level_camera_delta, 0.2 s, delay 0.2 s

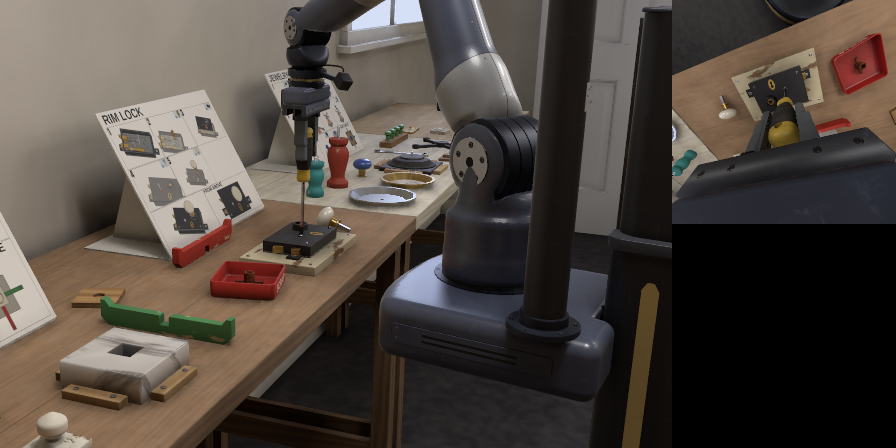R -48 300 1549, 0 100 1, -37 1 -93, 33. Base. Camera 1266, 1 27 96, 100 -2 0

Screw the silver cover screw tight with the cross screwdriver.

R498500506500392499467
